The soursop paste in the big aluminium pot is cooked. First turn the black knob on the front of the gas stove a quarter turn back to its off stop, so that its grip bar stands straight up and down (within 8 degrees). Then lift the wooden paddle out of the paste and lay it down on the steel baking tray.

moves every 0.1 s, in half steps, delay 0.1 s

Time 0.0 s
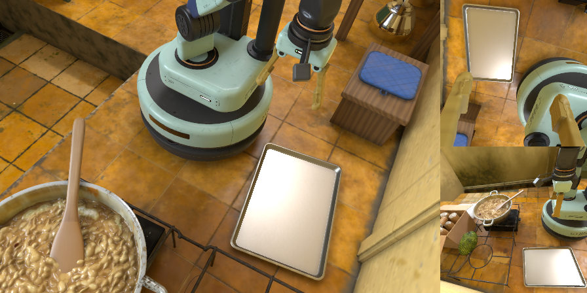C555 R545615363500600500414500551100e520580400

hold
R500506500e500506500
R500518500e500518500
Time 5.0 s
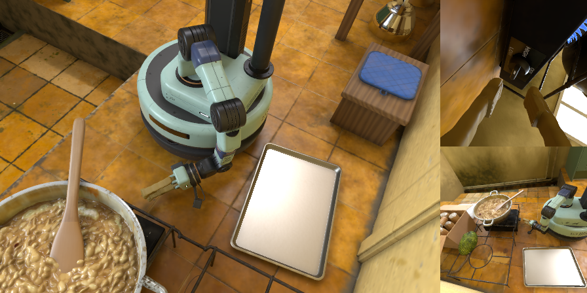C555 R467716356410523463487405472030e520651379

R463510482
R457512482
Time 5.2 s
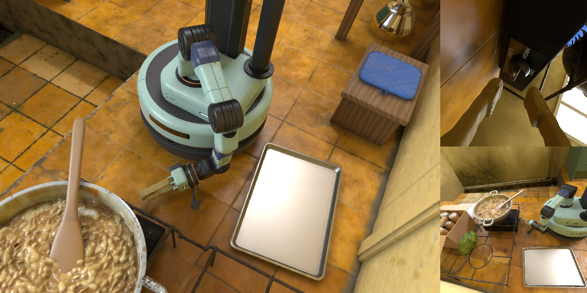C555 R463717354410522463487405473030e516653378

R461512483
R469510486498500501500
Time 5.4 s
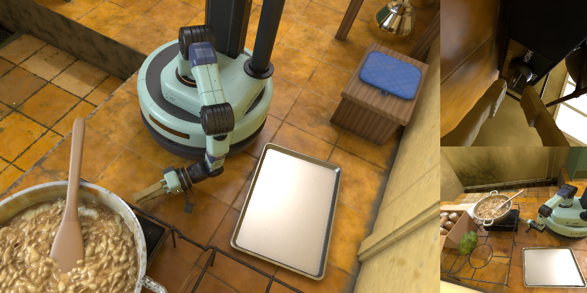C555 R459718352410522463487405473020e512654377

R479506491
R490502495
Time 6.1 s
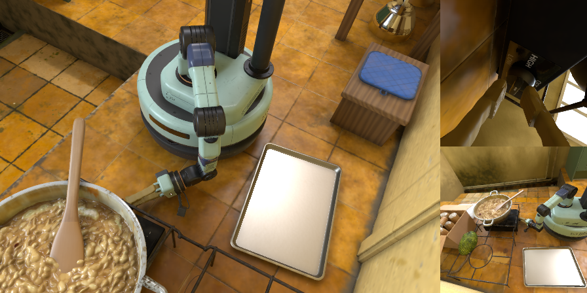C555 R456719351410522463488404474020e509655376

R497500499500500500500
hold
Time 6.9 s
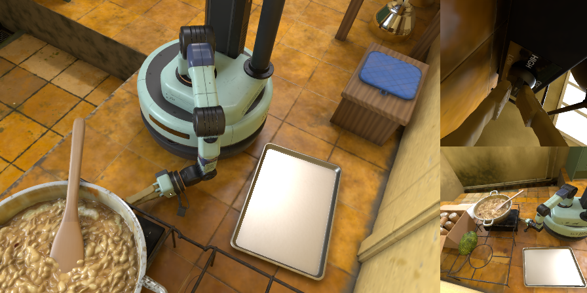C555 R456719351410523463486405474009e509654376

R499500498494498472500
R499500498491498467500
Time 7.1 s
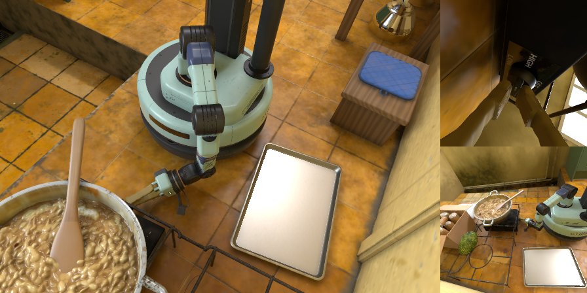C555 R456719351413531461477406475009e507650375

R497500499490498463504
R498500501487500462500
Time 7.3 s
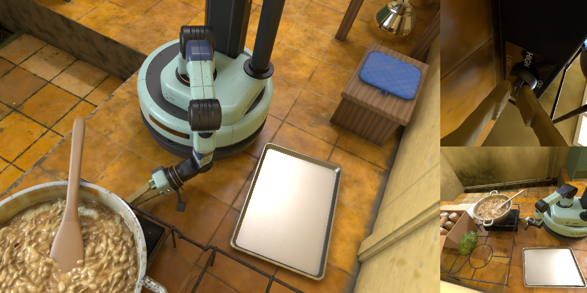C555 R456719351419541459465409478009e504644374

R498498501487502462500
R497500499486502465500
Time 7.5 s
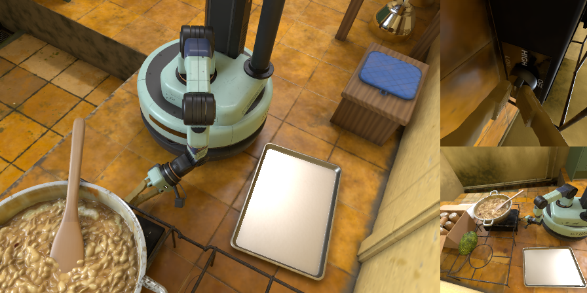C555 R456719351425550457452414482009e500639374

R497500499484504465500
R497500499483506466500
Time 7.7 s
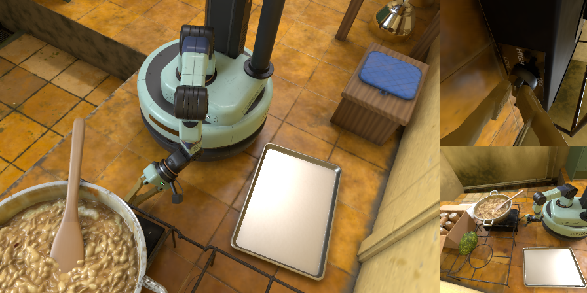C555 R456719351432557454442420487009e496635374

R497500499483506466500
R499500498481506467500
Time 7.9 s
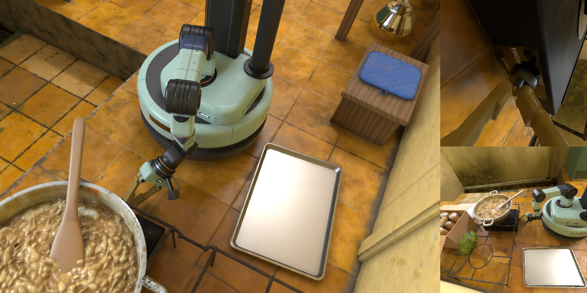C555 R456719351439563451432427492009e492632375

R499500498481508467500
R499500498481508467500
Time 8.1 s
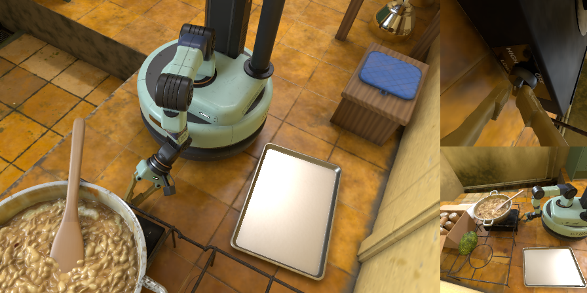C555 R456719351446566448423436499009e487630376

R497500497481508467500
R497500497479508467500
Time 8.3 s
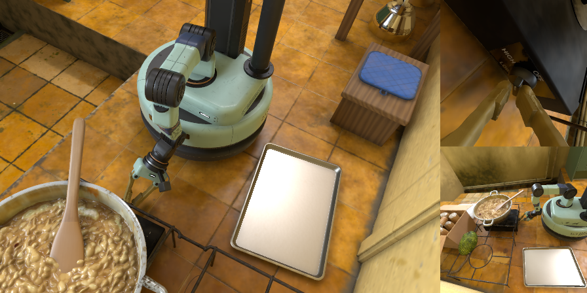C555 R457719351453569444416446505009e482628378

R499502496479510467500
R499502496479508467500
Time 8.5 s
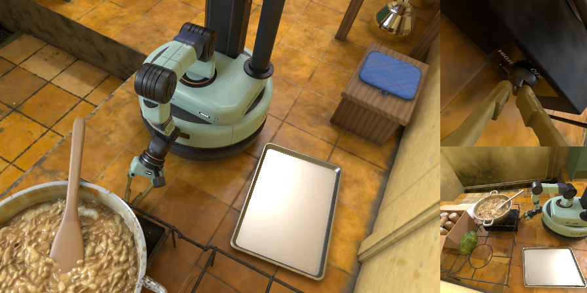C555 R457719351460569440410457511009e477628380

R499502496481506467500
R499500496481504467500
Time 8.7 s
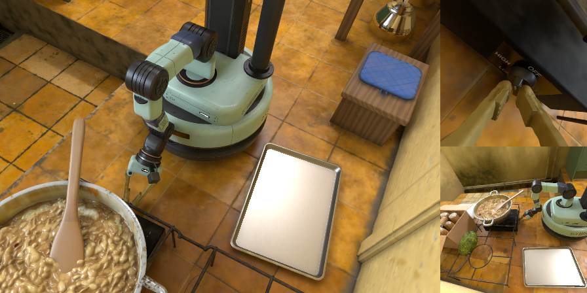C555 R457719351467569436406470515009e472628383

R499502496481502467500
R499502496481500467500
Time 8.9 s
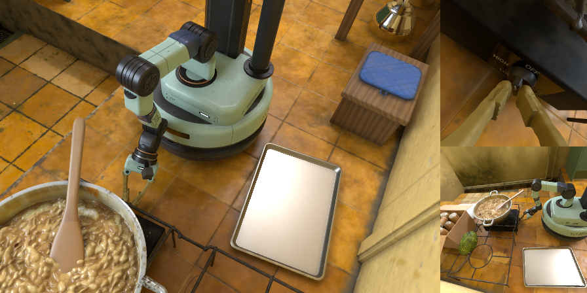C555 R457719351476568431403483517009e467629386

R499502496483498466500
R499502496483496468500
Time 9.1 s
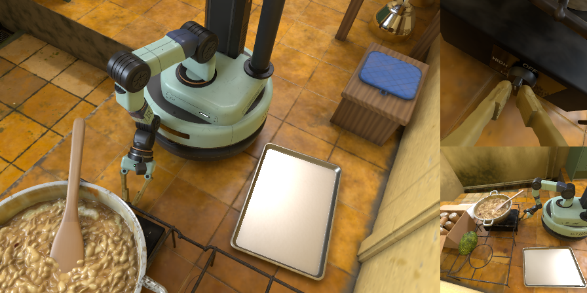C555 R457719351485566426401496517009e462630390

R499502496487494473500
R499502496490492480500
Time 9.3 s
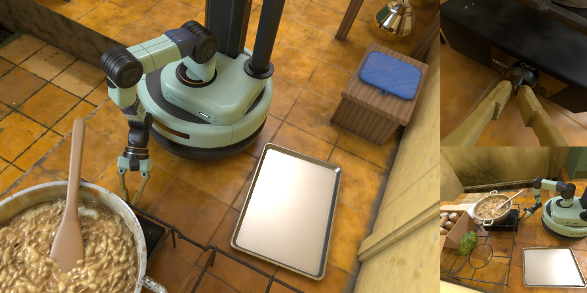C555 R457719351493563422401507514008e458632394

R499502498495494487500
R500502500498498494500
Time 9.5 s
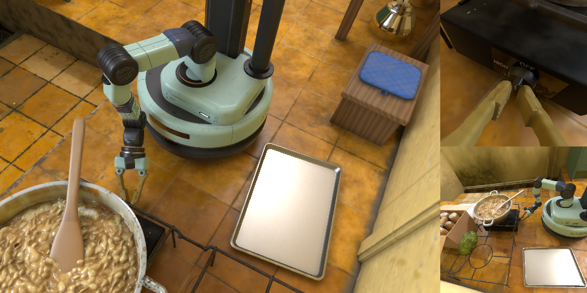C555 R457719351499561421401513511008e456633397

R501502502499500498510
R501502502500500500507
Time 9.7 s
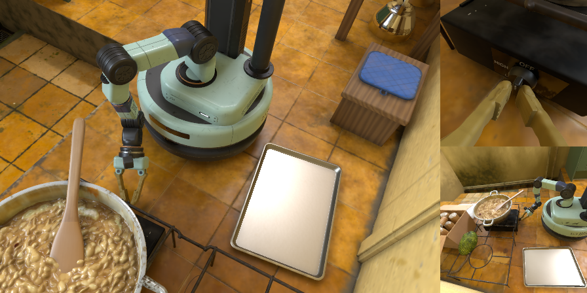C555 R457719351499560420402513511008e456633397

hold
hold
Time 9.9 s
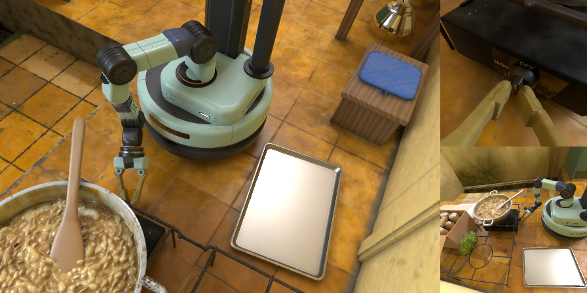C555 R457720351499561421401513511018e455633397

hold
hold
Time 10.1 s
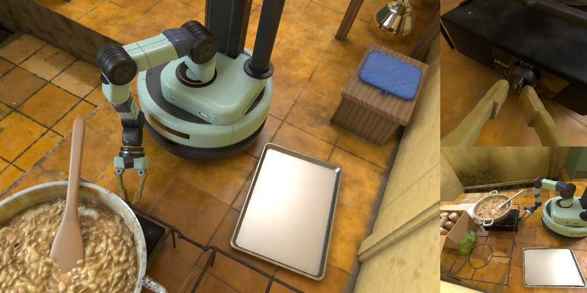C555 R457720351499561421401513511015e455633397

R500496504
R501488513
R500482522
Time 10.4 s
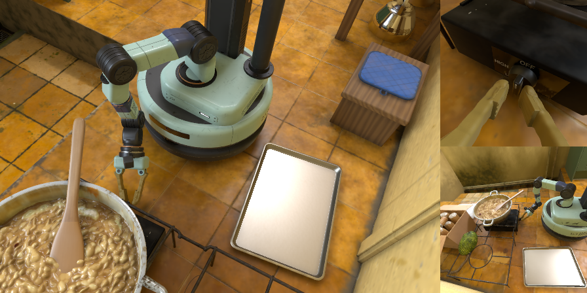C555 R457719352499561421401513511015e455632398

R500478528
R501482525
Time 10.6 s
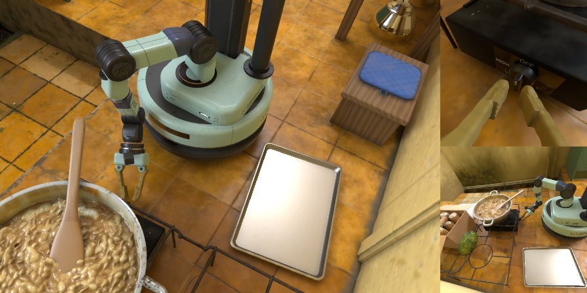C555 R457717355499561421401513511015e454630400

R501490513
hold
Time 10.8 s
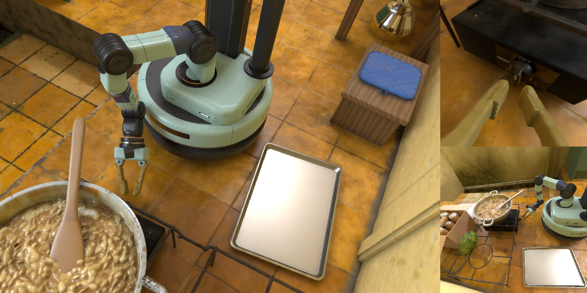C555 R457715357499561421401513511015e453628402

hold
R494478500508512493500
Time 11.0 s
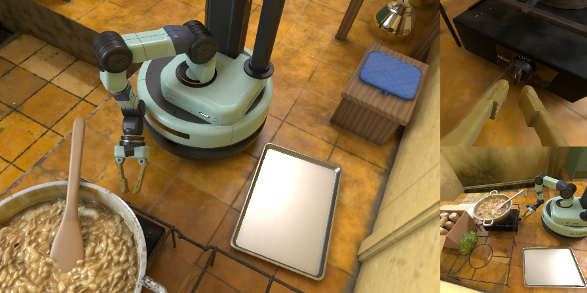C555 R457715357499561421401513511015e453628402

R488454502518524486500
R482432505523540482500
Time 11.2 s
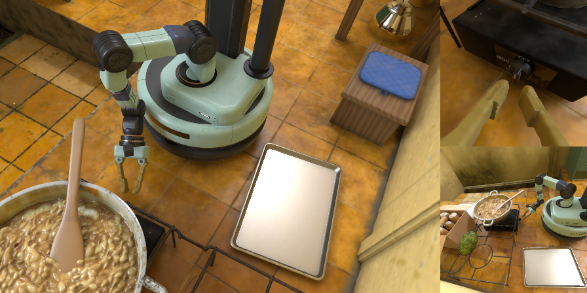C555 R456712357497564423403516517015e457621401

R480420503523554481508
R475416497514564480500
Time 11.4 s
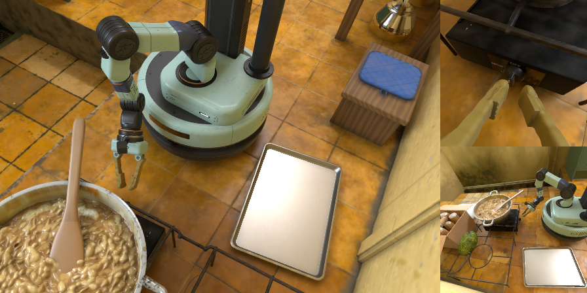C555 R454704358489571430408520534015e465608400

R473422487501570480515
R477436479488574481500
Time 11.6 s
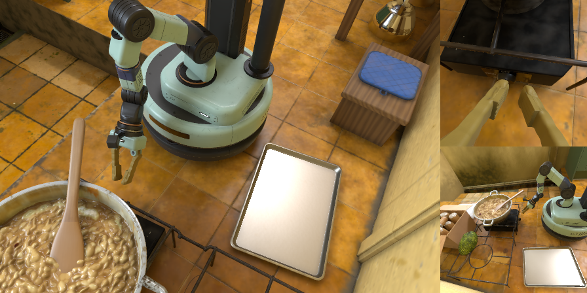C555 R451695357479575437421524556015e473600402

R482446475481572484522
R489454476473570487500
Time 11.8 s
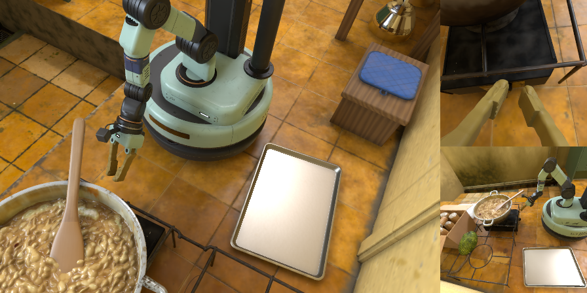C555 R449689355467573441440532573032e480596402

R492456479470568488507
R497456486467568491500
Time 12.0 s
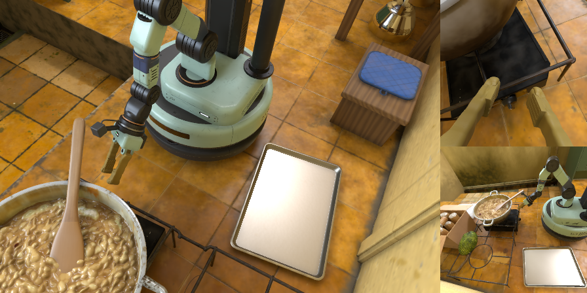C555 R448684353456570443462542582042e485595401

R501454491464568495508
R506444500459564499500
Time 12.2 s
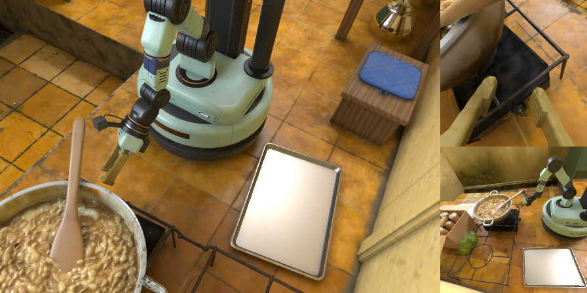C555 R448679351444564448484554583048e490594400

R509434507455562500503
R511424511451560502500
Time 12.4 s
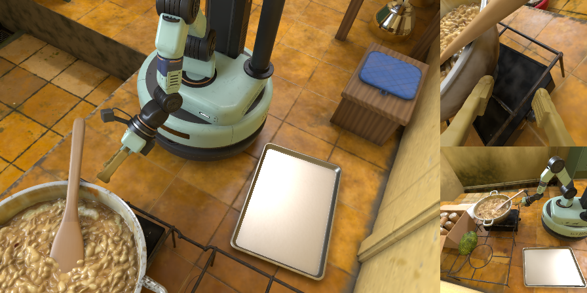C555 R449673351433557452502566575054e495593401

R511420513450556504500
R509428513456550504500
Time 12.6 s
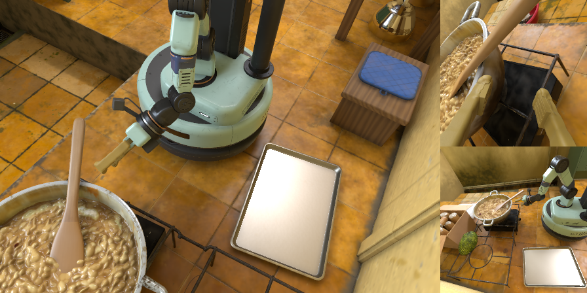C555 R451665353423548458517578560055e499591402

R507440512463544504500
R504456509473536502500
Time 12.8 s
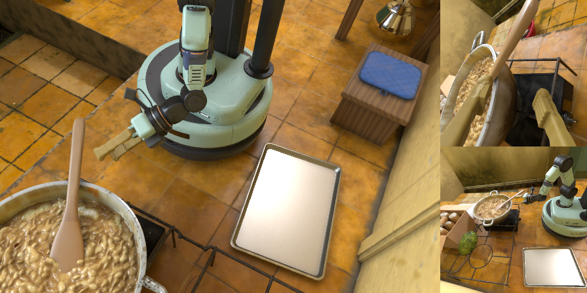C555 R452657354416542466525586544055e501591403

R501470508482526503500
R500484504490514502500
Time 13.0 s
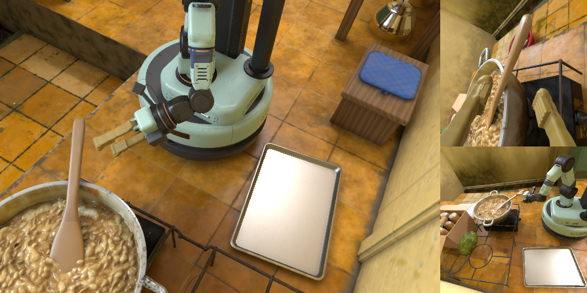C555 R453653355412539472529590532055e502591403

hold
hold
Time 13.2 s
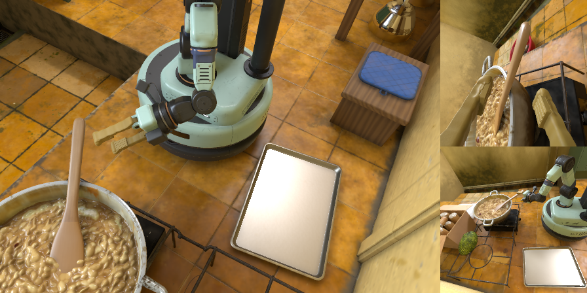C555 R453652355411538475530591529055e502591403

hold
R492502501501498508500
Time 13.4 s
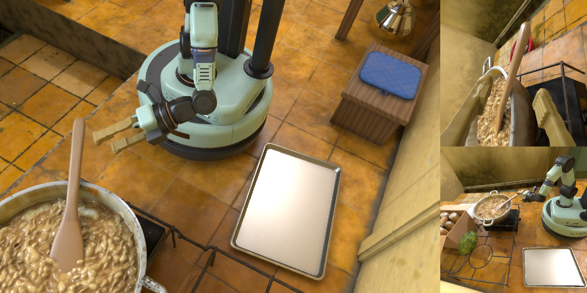C555 R453652355411537475530591529055e502591403

R481504501501496515500
R474510499502492521500
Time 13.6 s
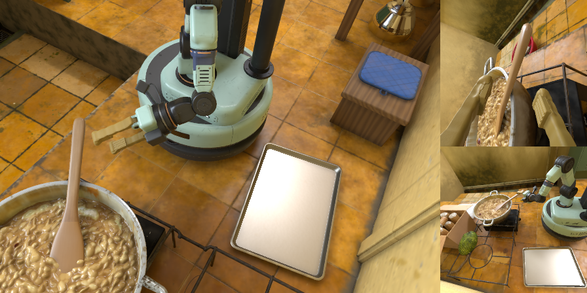C555 R451652355409533474525592530055e502592401

R468514495500490523500
R462518489499488520500
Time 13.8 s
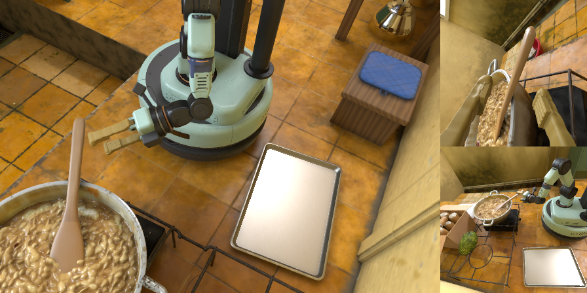C555 R447654355408525470516594531055e501595397

R454520486499490515487
R456516485500494511500
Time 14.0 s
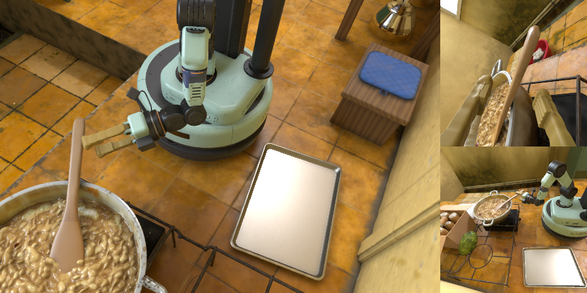C555 R442656354408520467509595531055e498598393

R463510487500496504477
R472506489
